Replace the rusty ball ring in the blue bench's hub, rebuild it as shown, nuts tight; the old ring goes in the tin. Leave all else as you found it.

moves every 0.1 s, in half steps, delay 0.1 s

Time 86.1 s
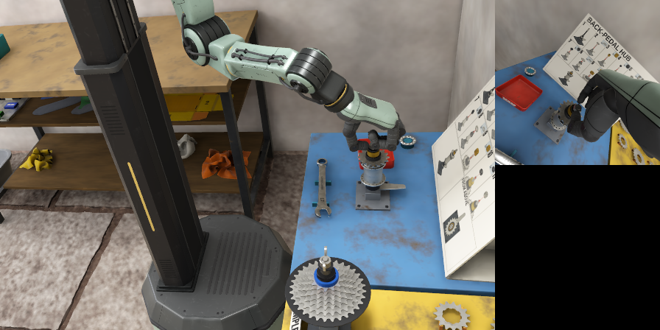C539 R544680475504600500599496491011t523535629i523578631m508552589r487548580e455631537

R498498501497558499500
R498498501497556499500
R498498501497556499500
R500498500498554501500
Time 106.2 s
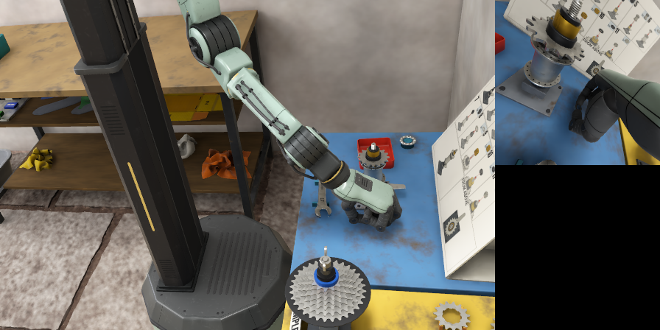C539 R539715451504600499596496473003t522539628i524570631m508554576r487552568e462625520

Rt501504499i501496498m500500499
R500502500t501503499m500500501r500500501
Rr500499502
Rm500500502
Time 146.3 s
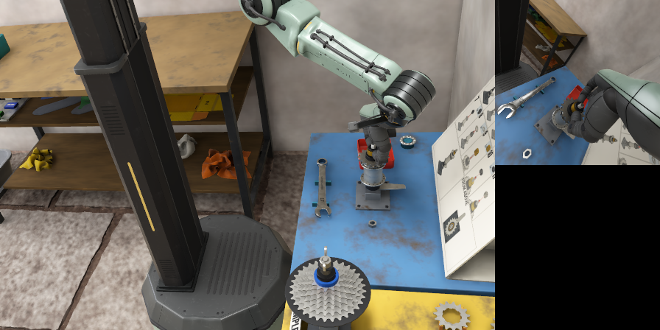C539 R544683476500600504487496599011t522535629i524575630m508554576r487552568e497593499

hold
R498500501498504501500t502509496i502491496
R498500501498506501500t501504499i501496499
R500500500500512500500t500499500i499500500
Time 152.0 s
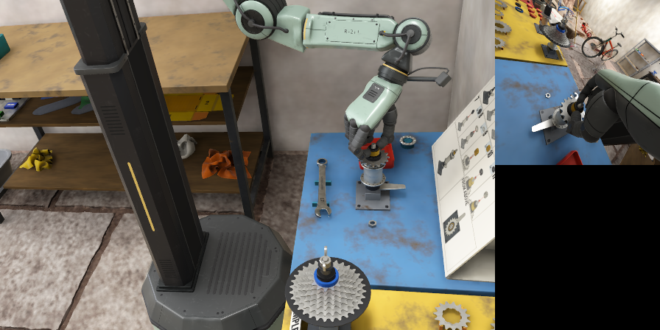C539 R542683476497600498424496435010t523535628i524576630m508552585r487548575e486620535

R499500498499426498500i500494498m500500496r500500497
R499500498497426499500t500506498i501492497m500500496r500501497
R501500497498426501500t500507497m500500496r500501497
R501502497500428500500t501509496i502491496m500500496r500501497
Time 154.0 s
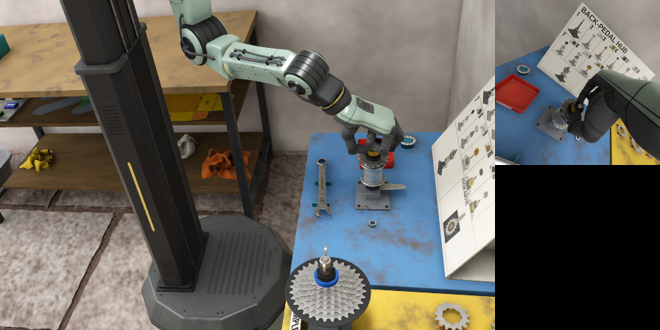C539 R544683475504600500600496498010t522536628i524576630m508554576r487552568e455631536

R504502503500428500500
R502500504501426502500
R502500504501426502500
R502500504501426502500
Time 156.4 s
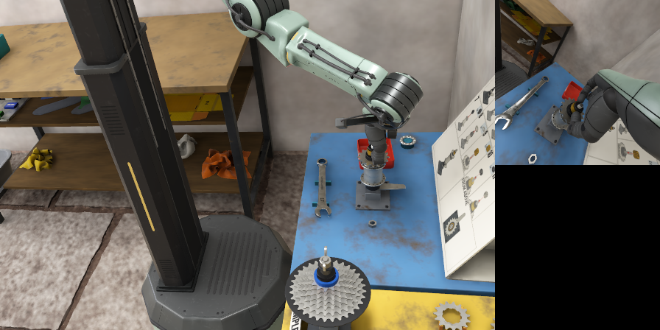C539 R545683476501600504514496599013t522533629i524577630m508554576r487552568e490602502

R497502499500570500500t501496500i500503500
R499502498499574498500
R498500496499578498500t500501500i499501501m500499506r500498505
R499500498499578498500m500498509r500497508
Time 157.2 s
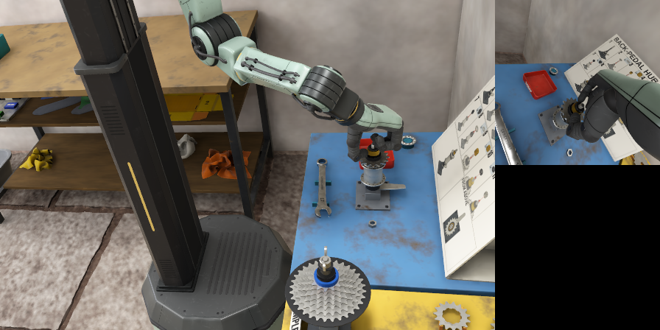C539 R544683475503600502595497532017t523531629i523581631m508552587r487549577e463626525

R497498499499574498500
R497498499499568498500m500500501r500500501
R498498501497564499500
R499498498497560499500
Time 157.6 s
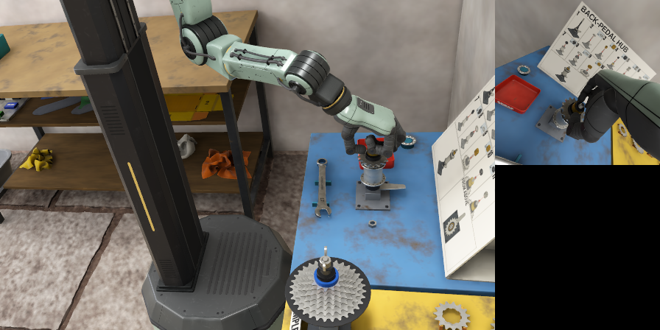C539 R543683475503600500596497473016t523531629i523581631m508552589r487548579e452632541

R498498501499556498500
R498498501499554498500
R500498500497552499500
R498500501498552501500
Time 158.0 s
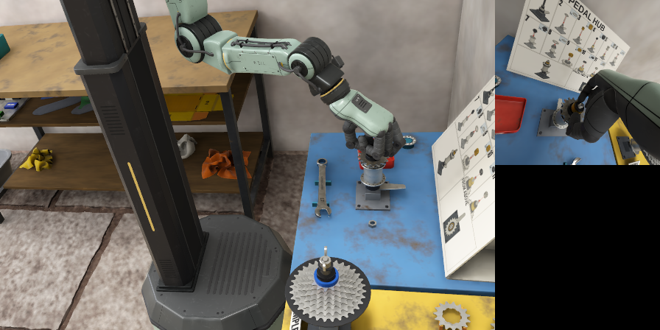C539 R543683475503600498577496437016t523531629i523581631m508552589r487548580e449633547

R499498503498552501500
R501498502500552500500
R500500500500554500500
R498500501500556500500
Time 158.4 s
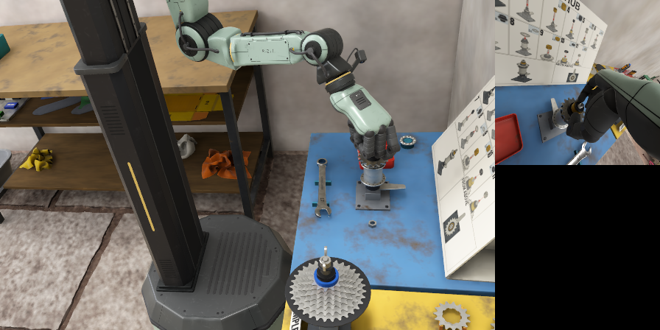C539 R543683475502600497551497414016t523531629i523581631m508552589r487548580e450633548

R499500503498560501500
R501500502498564501500
R502500504500570500500
R502500504501574502500
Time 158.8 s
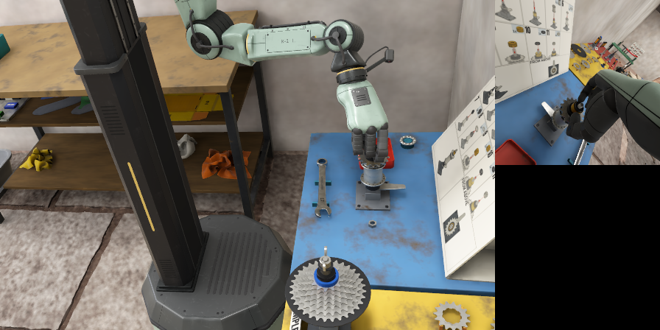C539 R542683475501600495505495400016t523531629i523581631m508552589r487548580e457632546

R501500502501576502500
R501500502503576501500
R501500502503574501500
R502500504501574502500
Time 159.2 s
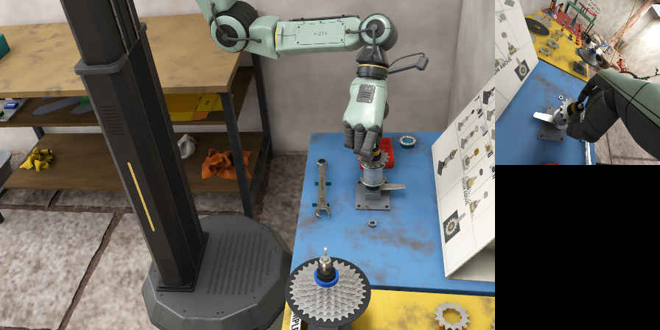C539 R542683476499600496450496413016t523531629i523581631m508552589r487548580e473627541

R502500504503576501500
R501500502503570501500
R500500500503560501500
R500498500503548501500
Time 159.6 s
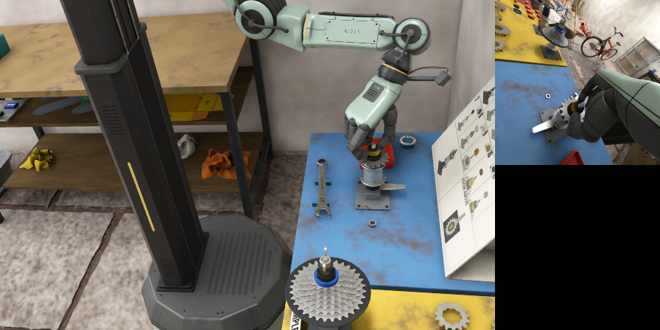C539 R543683476497600497413496452016t523531629i523581631m508552589r487548580e490617533

R501498502503532501500
R501498502503518501500
hold
R500500500
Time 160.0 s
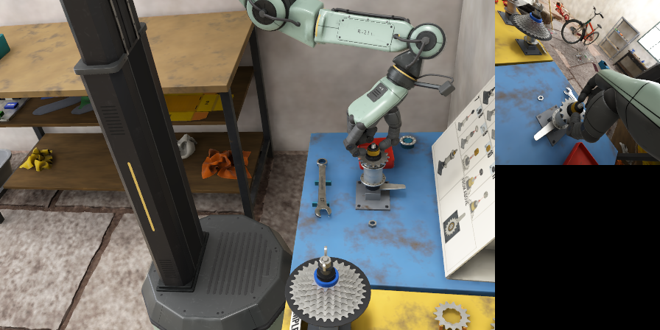C539 R543683477496600499404496472016t523531629i523581631m508552589r487548580e497610528

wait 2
Rt499503500i500497500
R500500500500498500500t499505500i500495500
R500500500500496500500
R500500500500492500500t500499500i500495500
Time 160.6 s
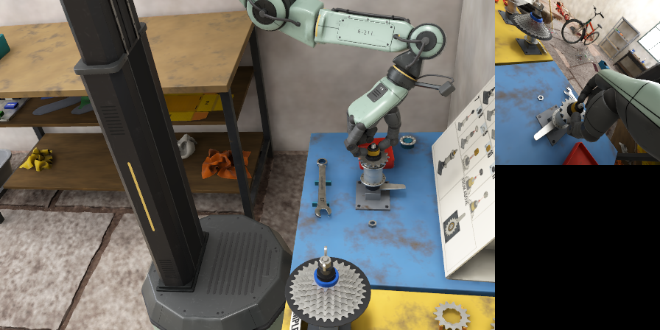C539 R543683477496600499405496470012t522534629i523578631m508552589r487548580e497610528

R498500501500486500500t500500499i500498499
R498500501500478500500t501504498i501494497m500500497r500500498
R499500498500466500500t501510496i502491495m500499496r500500496
R499500498500454500500t501507498i501494497
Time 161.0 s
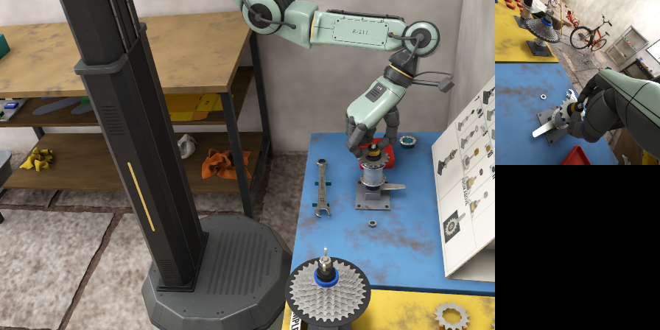C539 R543683476496600499410496457011t522534628i524576630m508552588r487548579e495613530

R499500498499442498500t500505499i500496499m500500496r500500496
R499500498499430498500t500504499m500500496r500500497
R499500498499426498500i501495498m500500496r500500497
R499500498500426500500t500506498i501493497m500500496r500501497
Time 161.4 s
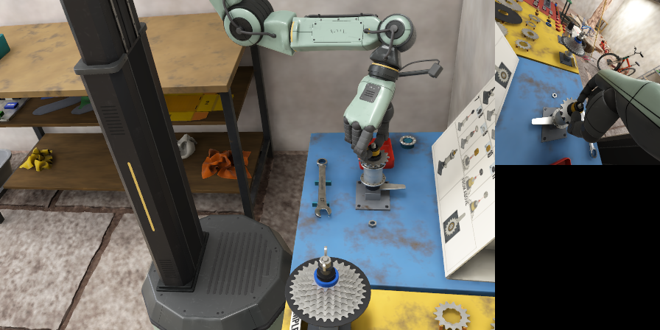C539 R542683476498600497445497417010t522535629i523576631m508552582r487548573e478625539

R499500498498426501500t500507497i501492496m500500496r500501497
R501500497497426499500t501508497i502491496m500500496r500501497
R501500497499426498500t501509496i502490496m500501497r500501497
R499500498499428498500t501510496
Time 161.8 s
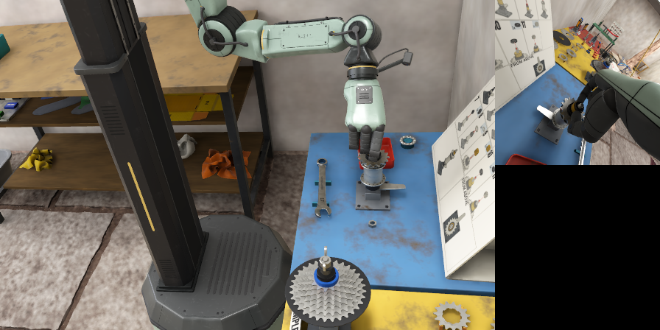C539 R542683475499600496498496400009t522535628i524576630m508552577r487550570e461631545

R501500497499432498500i502490495m500502499r500501498
R502500499500436500500m500501499r499502499
R502500499500440500500
R502500499499444498500
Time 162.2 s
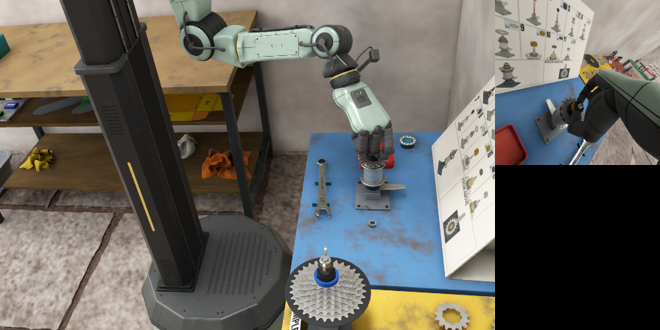C539 R543683475501600496546496411010t522536628i524576630m508554576r486552568e451633548

R502500499499448498500
R503500501500448500500
R503500501500446500500
R503500501500446500500
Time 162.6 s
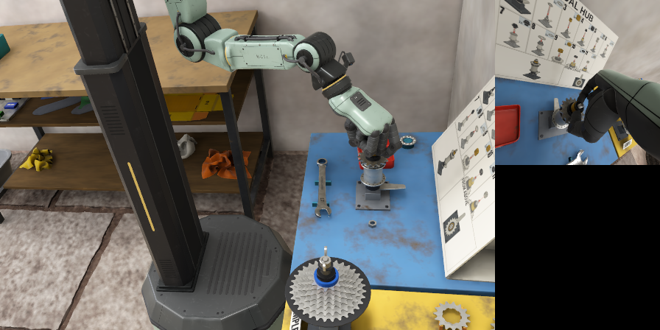C539 R543683475503600497578496437010t522536628i524576630m508554576r486552568e449633547

R503500501500446500500
R503500501502446499500
R503500501503444501500
R503500501501440502500
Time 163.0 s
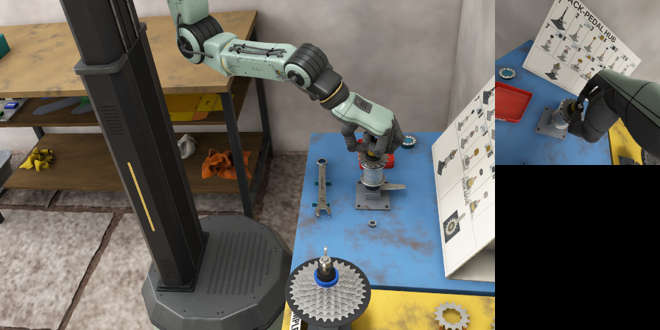C539 R543683475504600499595496469010t522536628i524576630m508554576r486552568e451633543

R503500501500436500500
R502500504500432500500
R502500504500428500500
R502500504500426500500
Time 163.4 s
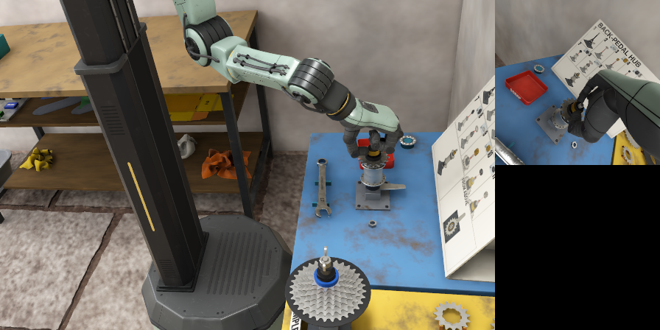C539 R544683475504600500598496519010t522536628i524576630m508554576r486552568e457630532

R502500504501426502500
R502500504501426502500
R502500504500426500500
R502500504500428500500
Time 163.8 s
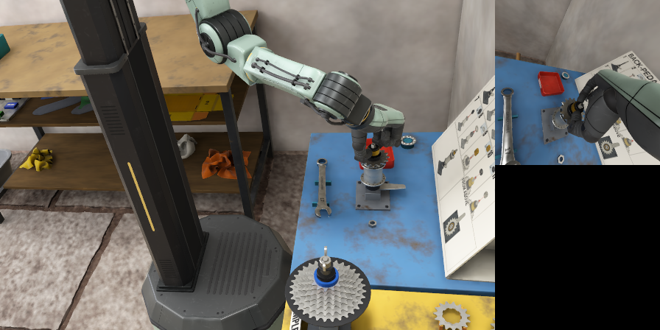C539 R544683475503600503572496569010t522536628i524576630m508554576r486552568e469622518

R502500504500428500500
R499498503499430503500
R499498503499432503500
R499496503500438500500
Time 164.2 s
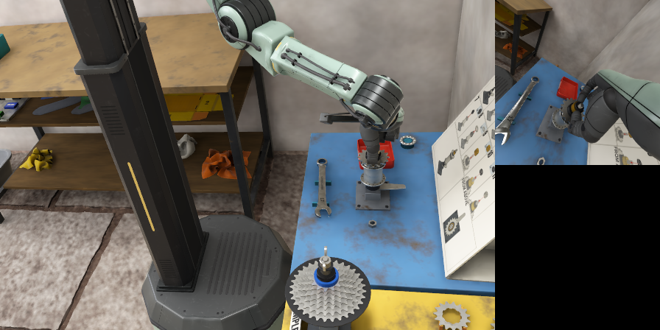C539 R544683476501600504526496597010t522536628i524576630m508554576r486552568e483609506

R499496503500448500500
R499496503498462501500
R499496503498474501500
R498496501500486500500
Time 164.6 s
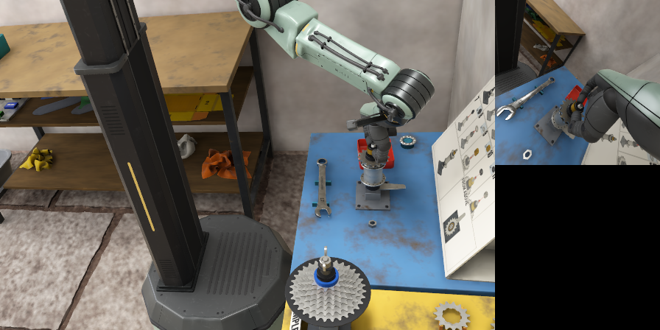C539 R544682476500600504488496599010t522536628i524576630m508554576r486552568e496595500

hold
hold
R500498500498512501500
R500498500498526501500
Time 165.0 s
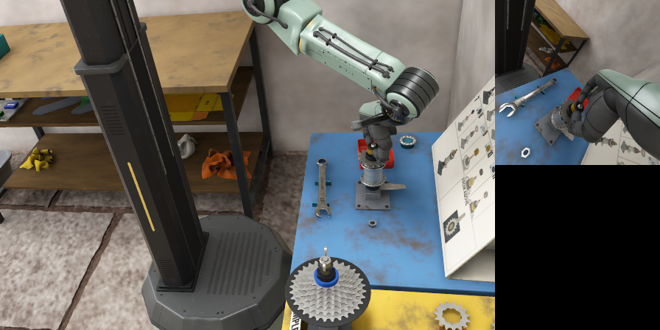C539 R544682476499600504489496599010t522536628i524576630m508554576r486552568e496595500

R497498499500540500500t502507497i501492497
R497498499500548500500t502508497i501491497
R497500499500552500500i501491496
R497500499499554498500
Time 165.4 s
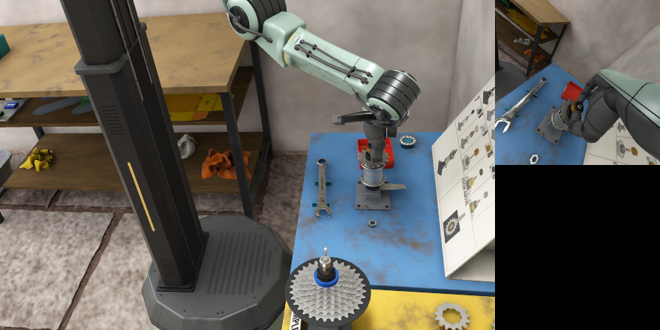C539 R544682476500600504522496597010t523535628i524576631m508554576r486552568e486606504

R497498499501556497500
R498498501501556497500
R497498499500556500500
R497496499500554500500
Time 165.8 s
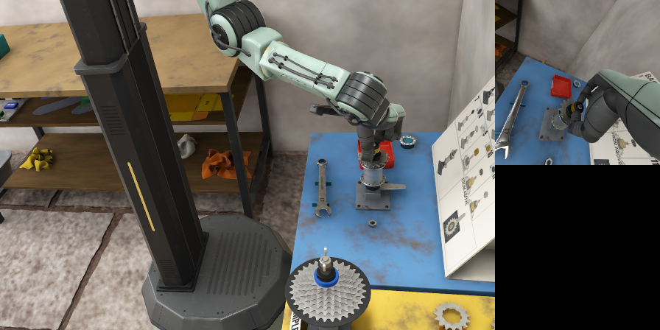C539 R544682476502600503556496583010t523535628i524576631m508554576r486552568e477615510

R498496501499546498500
R498494501499536498500
R498480501499520498500
R497462499499508498500
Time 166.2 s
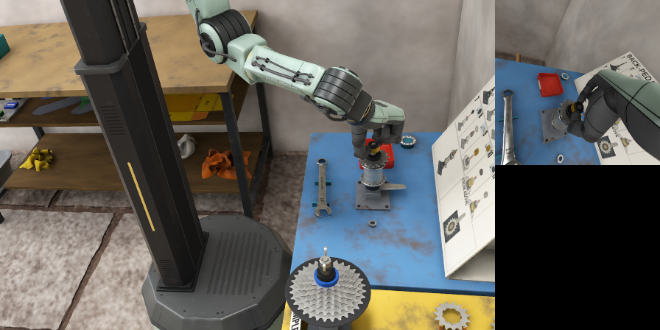C539 R544679475503600502579496562010t523535629i524576631m508554576r486552568e468622518

R493458495500512500500
R486466485500522500500t500505498i501494497r500500499
R473480473502536499500t500504498i501495498
R463492462502548499500i501496498
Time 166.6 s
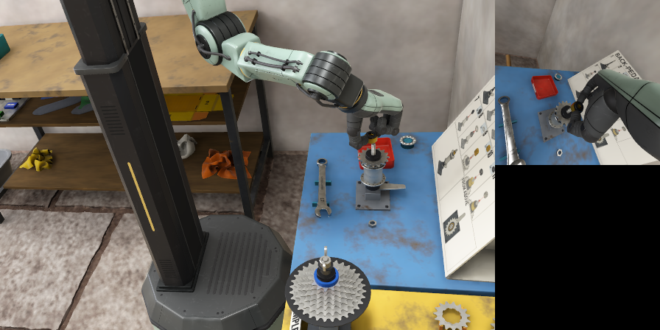C539 R542673473503600502586496551010t523535629i524576630m508554576r486552567e466624520

R459498458500556500500i501494497
R458500456498558501500t500505498i501493497
R458500456498558501500t500506498i501492497
R459500458500558500500t500507497i501491496
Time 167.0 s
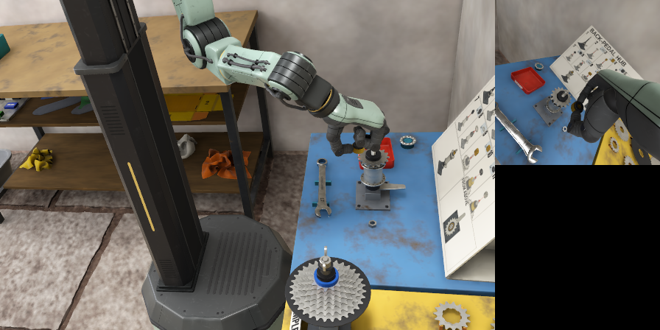C539 R533672463504600501599496511010t523535628i524576630m508554576r486552567e457628526

R459500458500558500500t500508497i502491496
R458500456498558501500
R458500456496558502500
R458500456498558501500
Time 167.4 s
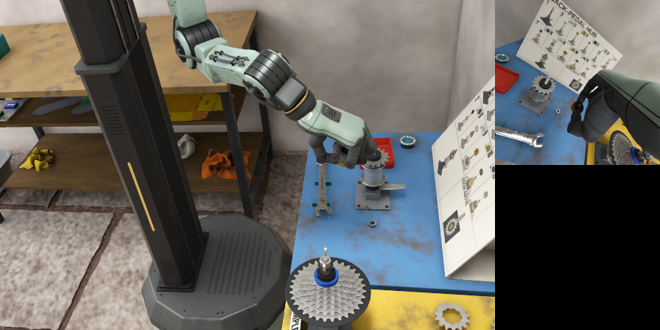C539 R522672453504600499592496462010t523535628i524576630m508554576r486552567e450631534

R458500456498558501500
R460506455498558501500
R464522460498552501500
R468542467498546501500
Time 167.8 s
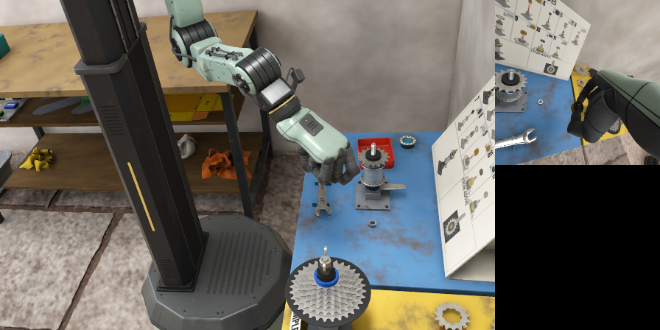C539 R514673444504600498571496430010t523535628i524576630m508554576r486552567e448632537

R476568474498534501500
R485590483498524501500
R491604491
R497608499497504504500
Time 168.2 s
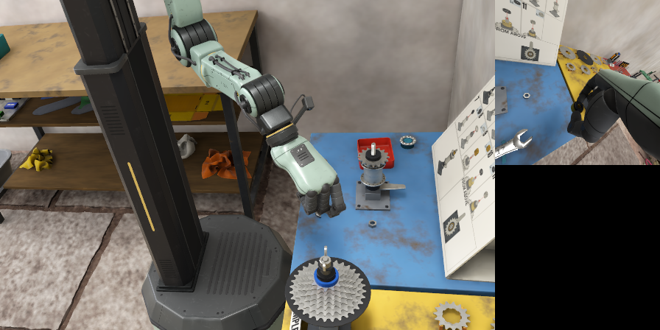C539 R509692439503600497553496415010t523535628i524576630m508554576r486552567e447633539

R500604500
R501594502498500501500
R501570502
R501544502
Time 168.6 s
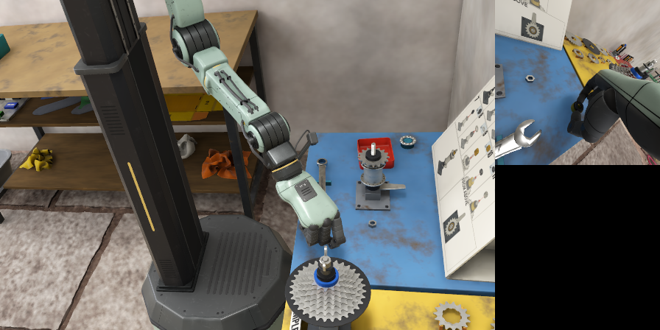C539 R509712439502600497552496415010t523535628i524576630m508554576r486552567e449632536

R501526502
R500516500
R500508500t500505498i500494497
Rt500503499i500496499
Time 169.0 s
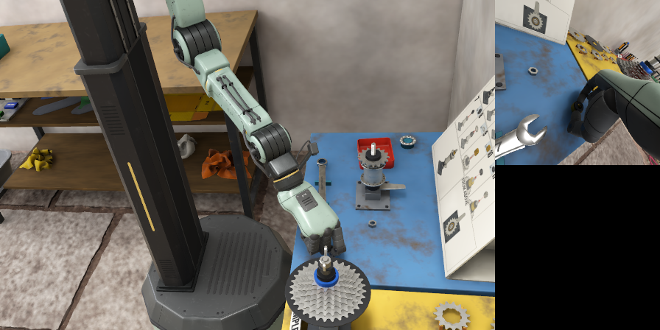C539 R509716439502600497552496415010t523535628i524576630m508554576r486552567e449632535

hold
hold
R500500500t500501499i500497499
Rt500500499i500500499
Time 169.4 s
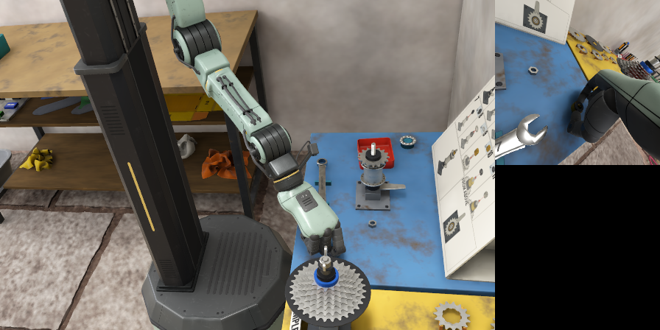C539 R509716439502600496552496415011t523535629i523576631m508554576r486552567e449632535

Rt500499500
Ri500501500
Rt500499500
Rt500498500i500501500
Rt500494500i499505499m500500501r500500501
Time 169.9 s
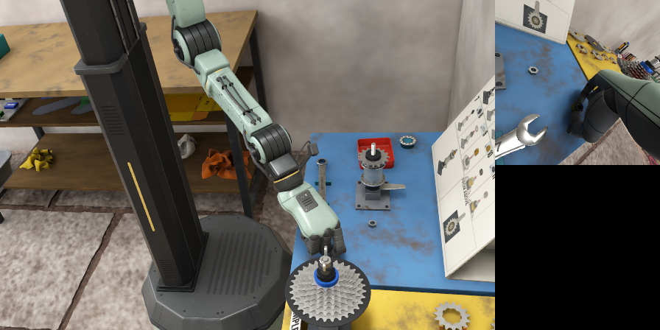C539 R509716439502600496552496415013t523534629i523578631m508554576r486552567e449632535

Rt500491500i499510499m500499506r500498505
Rt500493500m500500507r501496508
Rt499497500i499505500m500500507r501497508
Ri500501500m500500507r500499507
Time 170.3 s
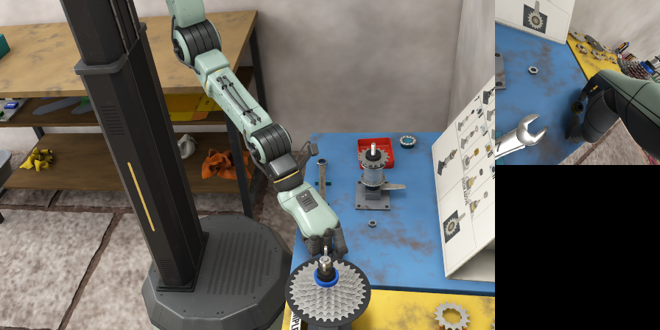C539 R509716439502600496552496415026t523525629i522588630m508553583r487548574e449632535

Rm500499506r500500505
R500486500
R500462500m500500502
R500434500r500500501
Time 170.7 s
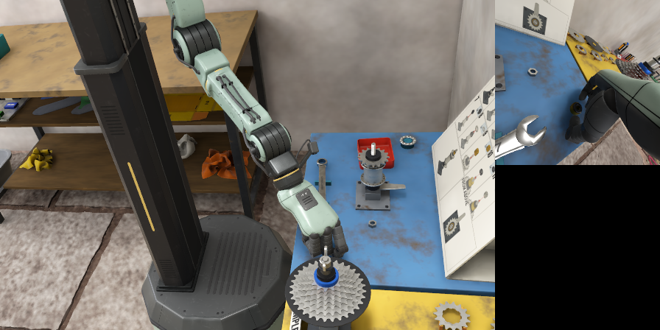C539 R509714439502600496552496415026t522525629i522588630m508552589r487548579e449632536

R501410502
R501396502
R502390504
R509396509502496499500
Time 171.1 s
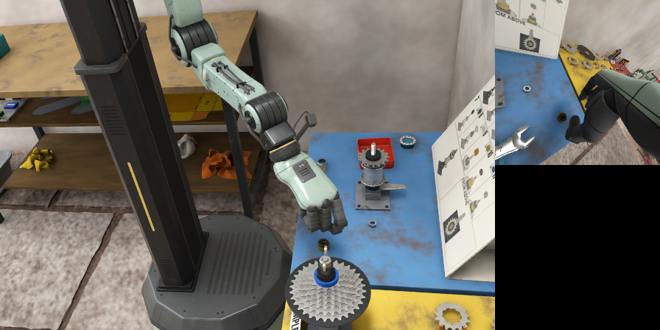C539 R509693439502600496552495415026t522525629i522587630m508553589r486548580e447633539

R519402520502494499500
R533422535503490501500
R547454550501486502500
R558480563500482500500
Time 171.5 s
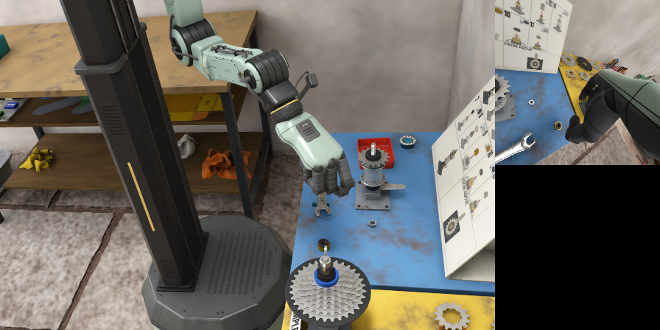C539 R515674444502600496557496418026t522525629i522587630m508553589r486548580e447633541

R568494574502478499500
R575498579502476499500
R576500581502476499500
R572504578502476499500
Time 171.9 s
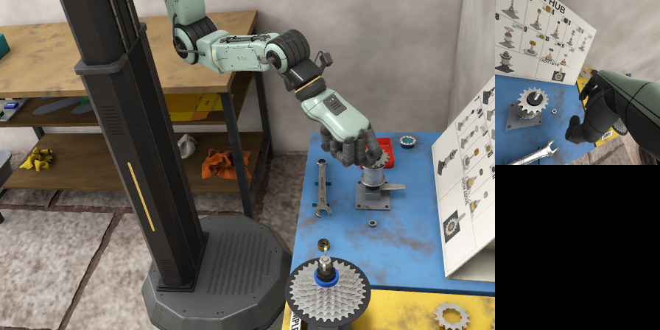C539 R532673463503600497571496430026t522525629i522587630m508553589r486548580e448633545

R565508573502478499500
R550518556502484499500
R526532530502492499500
R510542511501496497500
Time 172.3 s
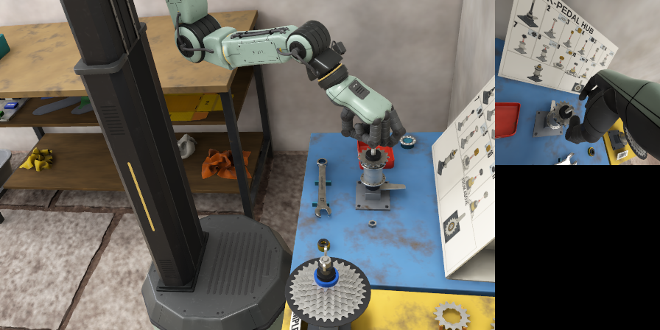C539 R543677475503600497579496439026t522525629i522587630m508553589r486548580e450633546

R504546503
R500540500
R500530500
R500518500
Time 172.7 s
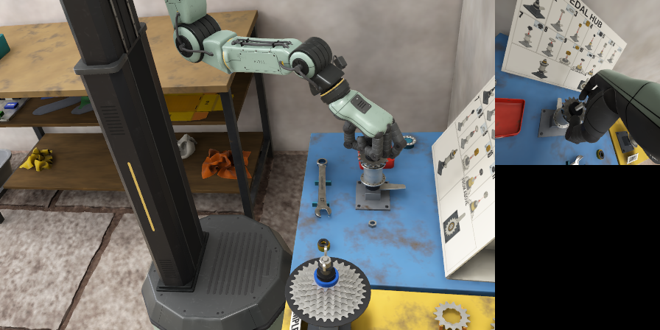C539 R543685475504600498580496440026t522525629i522587630m508553589r486548580e449633547

R500508500
hold
Ri500499501
hold
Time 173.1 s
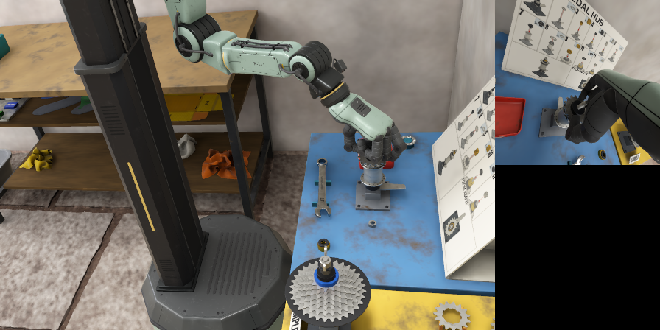C539 R543686475504600498580495440025t522526628i522587630m508553589r486548580e449633547

Rt500503500i500497500
Rt500505501i500495500
Ri501495500
Ri501495500
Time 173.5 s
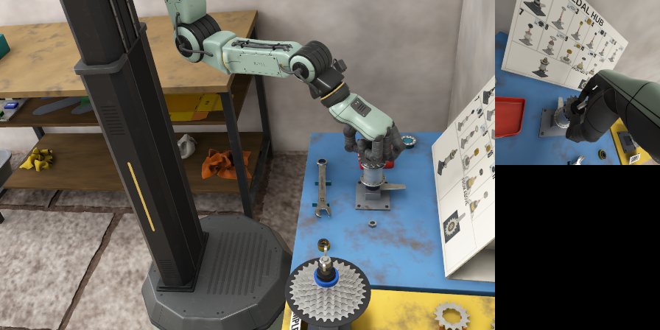C539 R543686475504600498580495440021t522528628i523584630m508553589r486548580e449633547

Ri501495500
Rt501502500i499500500
Rt500502500
Rt501504499i501494498m500500499r500500499
Rt501509497i502487495m500500496r500500496
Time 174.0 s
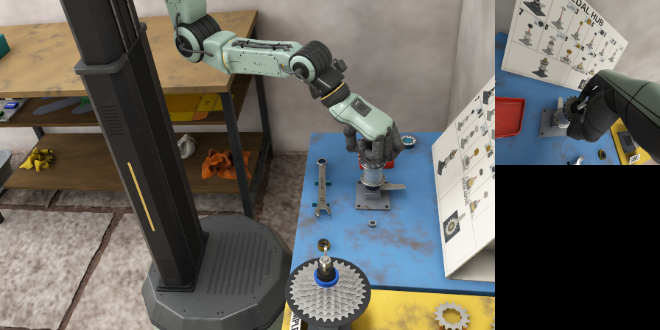C539 R543686475504600498580495440017t522531628i523582631m508553589r486548580e449633547

Rt502515495i504482492
Ri503484493m500500496r500500496
Rt502516494i503483492m500500496r500500497
Rm500500496r500500497
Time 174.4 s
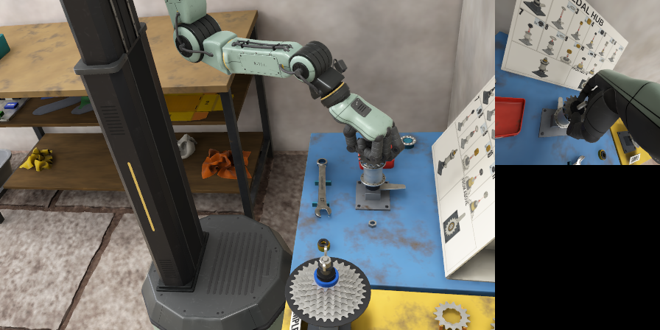C539 R543686475504600498580495440015t522532628i524579630m508553585r487548576e449633547

Rm500500496r500501497
Rm500500496r500501497
R500500500
R500494500i503482492m500500497r500501497
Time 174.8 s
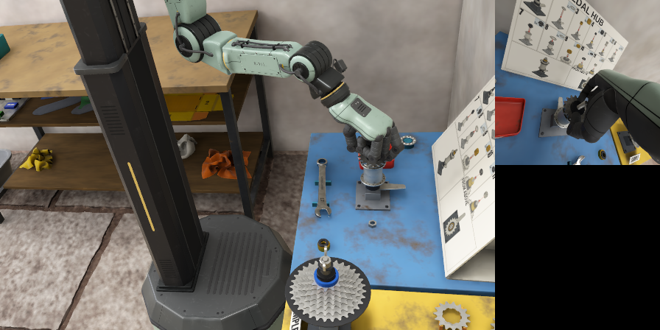C539 R543686475504600498580496440014t522533628i523579630m508553579r486549571e449633547

R500480500501500502500
R500462500502500504500m500501498r500501497
R500444500502500504500
R500428500504500504500
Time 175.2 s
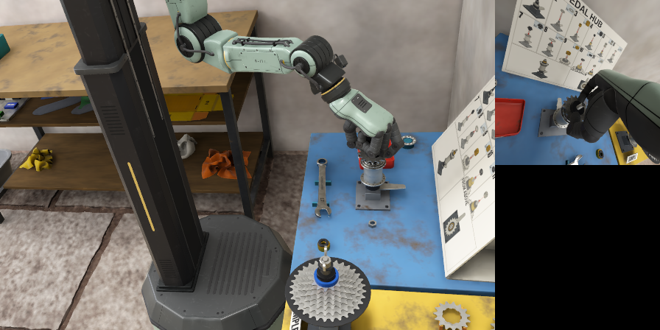C539 R543682475502600498580497440014t523532629i523579630m508553577r486550569e450633546

R497432490504502504500
R492450475502504504500
R482470451501510502500
R472486422501516502500
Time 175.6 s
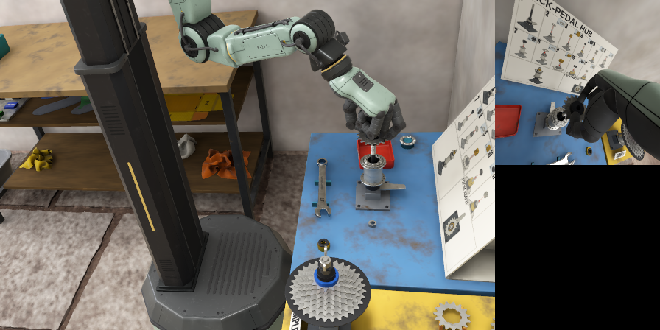C539 R542669473500600500579500438015t523532629i523579631m508554576r486551568e453632543

R466496405500518500500
R464500400500518500500
R464510402500520500500
R468526409498518501500
